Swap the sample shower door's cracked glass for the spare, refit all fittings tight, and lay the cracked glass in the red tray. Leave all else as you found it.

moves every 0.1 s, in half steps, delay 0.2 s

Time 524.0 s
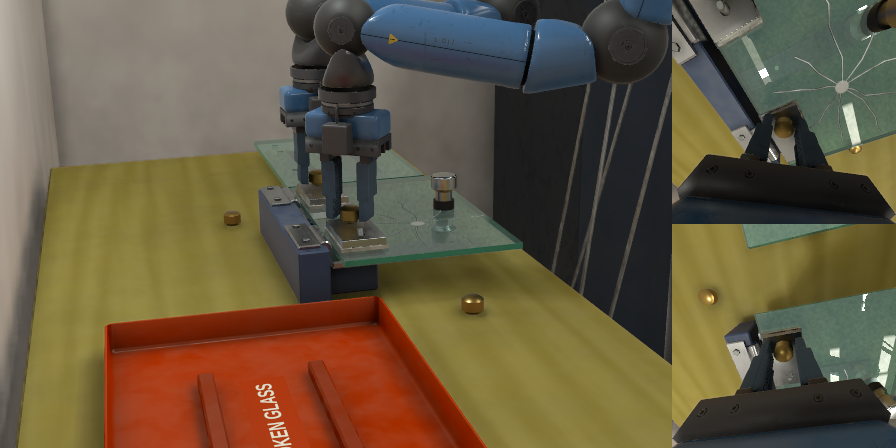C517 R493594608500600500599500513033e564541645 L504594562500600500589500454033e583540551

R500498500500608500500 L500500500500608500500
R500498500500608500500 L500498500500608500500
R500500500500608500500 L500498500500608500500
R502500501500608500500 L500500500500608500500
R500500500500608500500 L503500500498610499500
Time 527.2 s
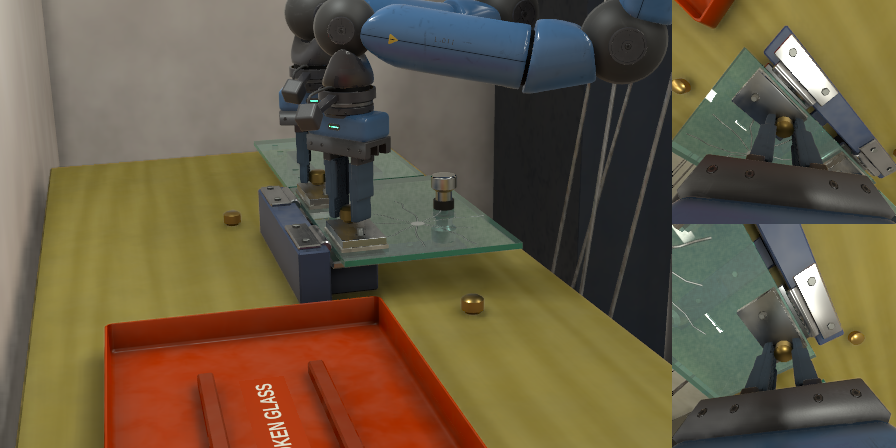C517 R492594608500600500400500501025e563541645 L504594562500600500419500558025e583540551

R503498500500392500500 L502498501500392500500
R503498500500392500500 L502498501500392500500
R503498500500392500500 L502498501500392500500
R503498500500390500500 L500498500500392500500
R503498500500390500500 L500498500500392500500
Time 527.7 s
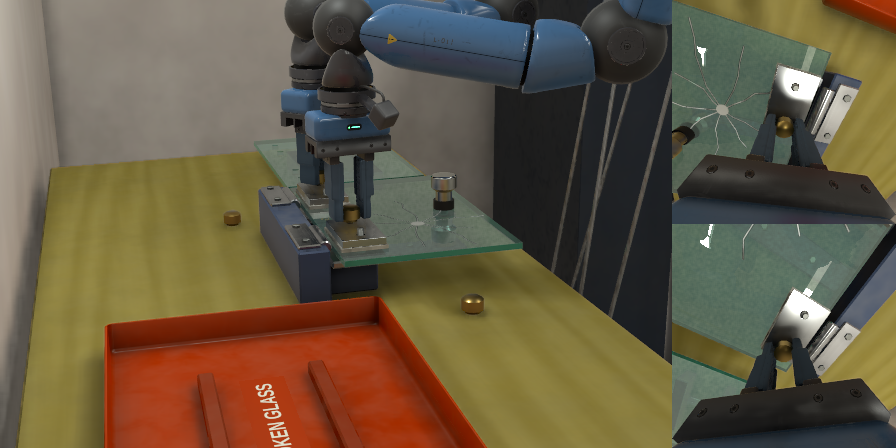C517 R492594608500600500449500414025e563541645 L503594562500600500409500459025e583540551

R503498500500392500500 L502498501500390500500
R503498500500392500500 L502498501500390500500
R503498500500392500500 L502498501500392500500
R502498501500392500500 L502498501499392502500
R502498501500390500500 L502498501499392502500
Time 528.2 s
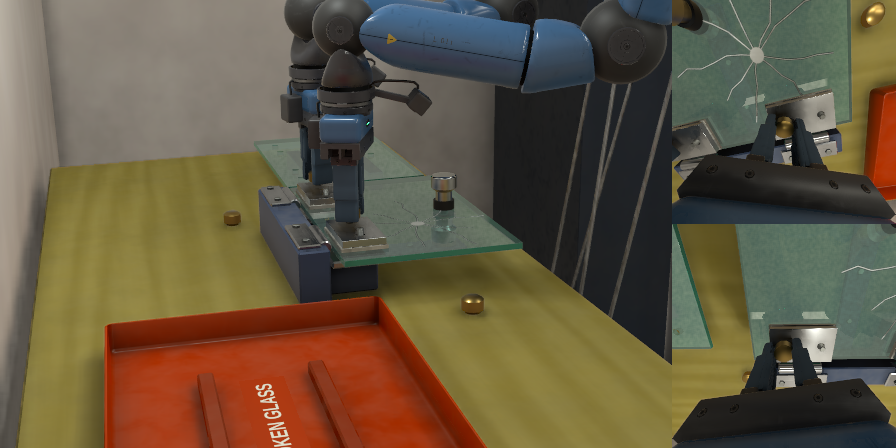C517 R492594608500600500549500413025e563541645 L503594562500600500490500400025e582540551

R502498501500392500500 L502498501500392500500
R502498501500392500500 L502498501500392500500
R502498501500390500500 L502498501500390500500
R502498501500392500500 L502498501500390500500
R502498501500392500500 L502498501500392500500
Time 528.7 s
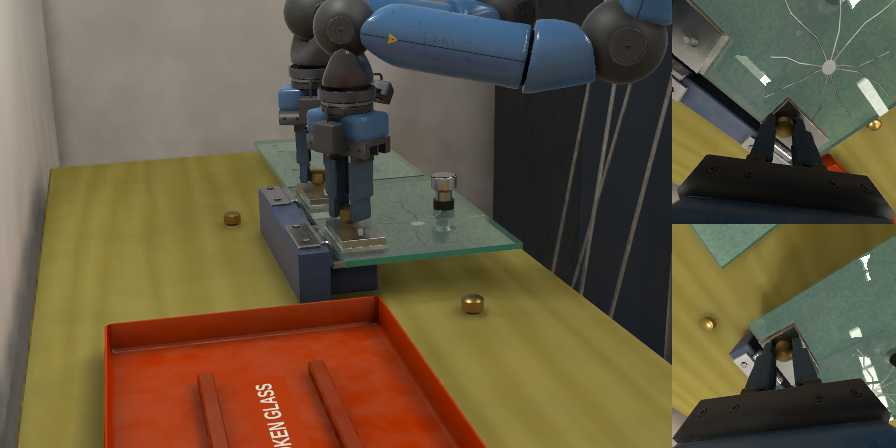C517 R492594608500600500600500499025e563541645 L503594562500600500581500442025e583540551

R502498501500392500500 L502498501500392500500
R502498501500392500500 L502498501500392500500
R502498501500392500500 L502498501500392500500
R502498501500390500500 L502498501500392500500
R500498500500390500500 L502498501500392500500
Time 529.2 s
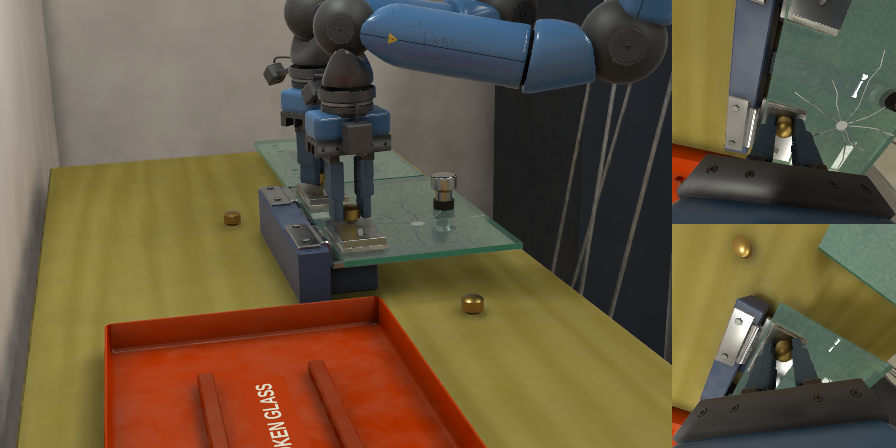C517 R493594608500600500551500586025e563541645 L504594562500600500591500541025e583540551

R500498500500400500510 L502498501500398500510
R500498500500438500508 L502498501500438500508
L502498501500480500500
L502498501500496500500
L500500500
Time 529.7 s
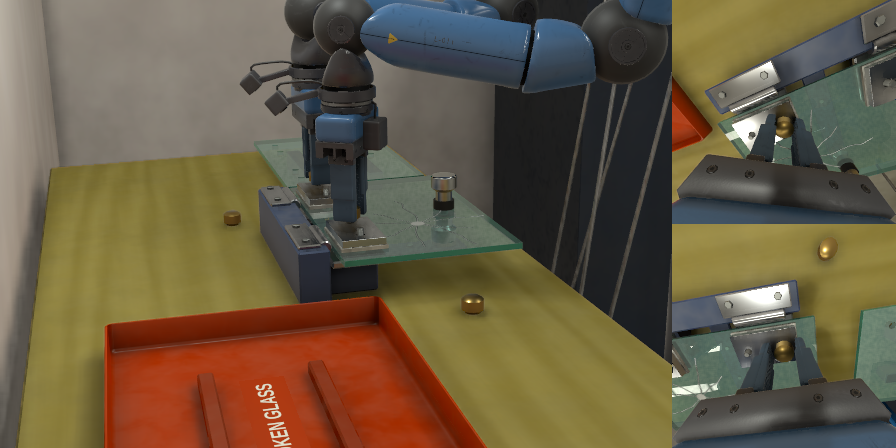C517 R492594608500600500474500597035e563541645 L504594562500600500534500594026e583540551

hold
R502500501500508500500 L500500500500508500500
R500500500500546500500 L500500500500548500500
R500500500499586502500 L500498500500588500500
R500500500499604502500 L500498500500604500500
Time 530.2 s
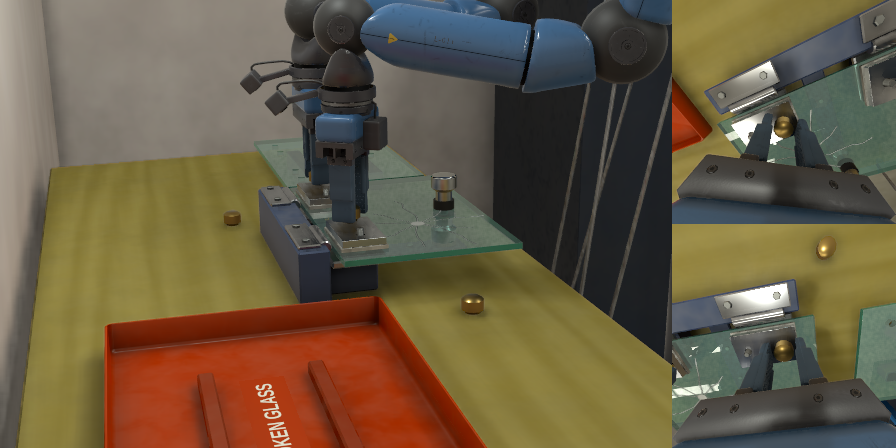C517 R493594608500600500481500598033e563541645 L504594562500600500541500591033e583540551

R502500501500608500500 L500500500500608500500
R500498500500610500500 L500500500500610500500
R500498500500610500500 L500500500500608500500
R500500500500608500500 L500498500500608500500
R500500500500608500500 L501500498500608500500
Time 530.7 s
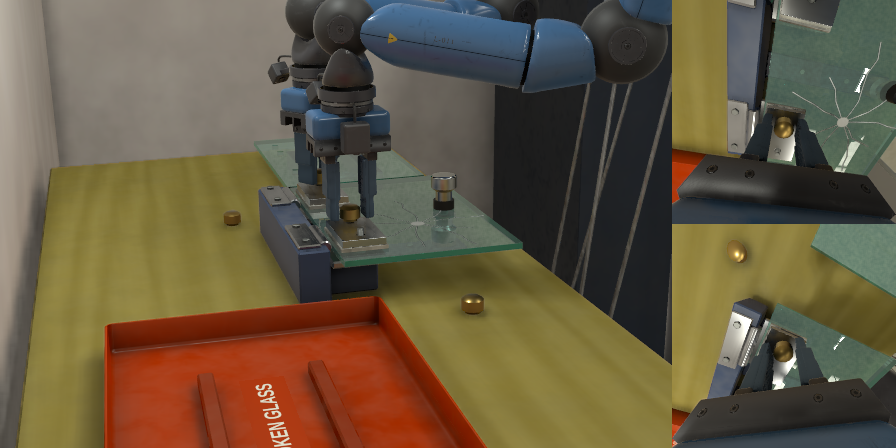C517 R493594608500600500573500568033e563541645 L503594562500600500599500514033e582540551

R501498498500608500500 L503500500500608500500
R501498498500608500500 L502500501500608500500
R500500500500608500500 L500498500500610500500
R500500500500608500500 L500498500500610500500
R500500500500608500500 L500500500500608500500
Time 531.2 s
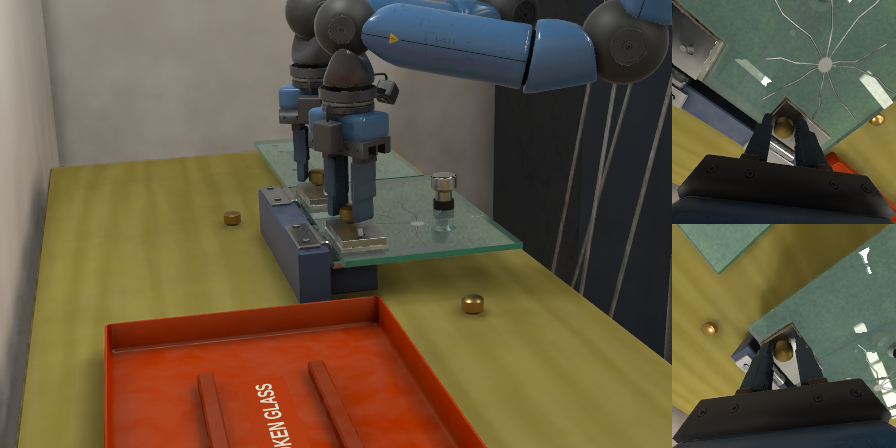C517 R493594608500600500596500471033e563541645 L504594562500600500562500421033e583540551

R500500500500608500500 L500500500498606499500
R500500500500608500500 L500500500498608499500
R502498501499608502500 L500500500500608500500
R502498501499608502500 L500500500500608500500
R500500500500608500500 L502498501500608500500
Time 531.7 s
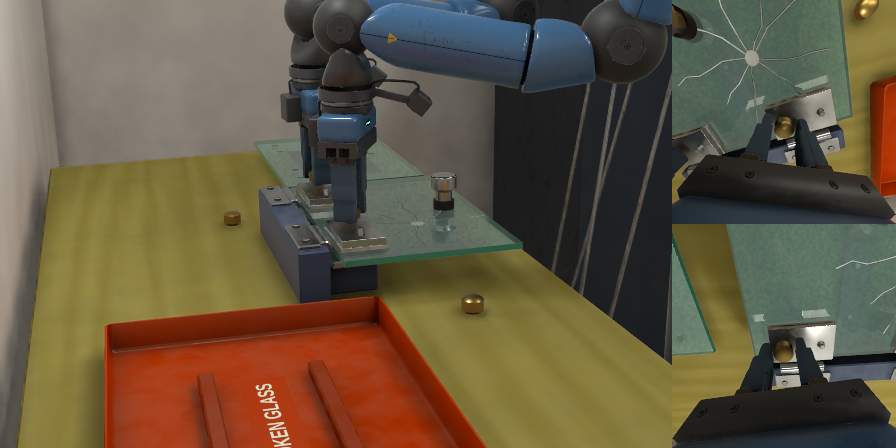C517 R493594608500600500523500403033e563541645 L504594562500600500463500407033e582540551

R500500500500608500500 L502498501500608500500
R500500500500608500500 L500500500500608500500
R500500500500608500500 L500500500500608500500
R500498500500610500500 L500500500500608500500
R500498500500610500500 L500500500500610500500
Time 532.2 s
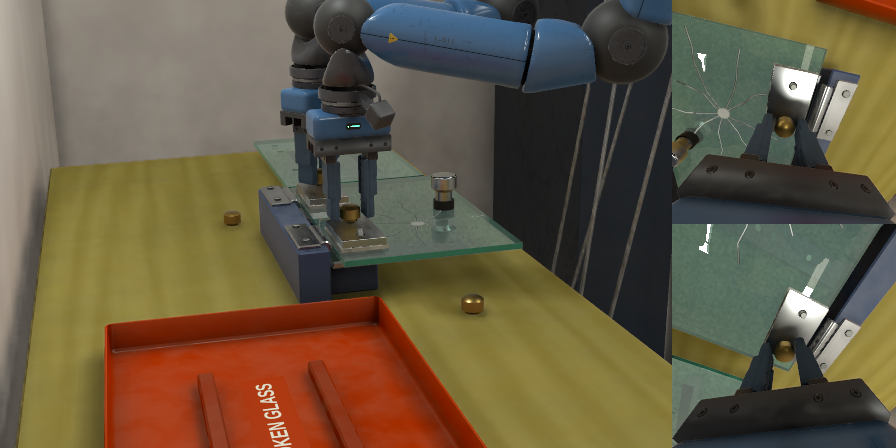C517 R493594608500600500428500431033e563541645 L504594562500600500401500485033e583540551

R500500500499608502500 L500500500500608500500
R500500500499608502500 L500498500500608500500
R502500501500608500500 L500498500500608500500
R500500500500608500500 L500500500500608500500
R501500498500600500480 L501500498500600500480
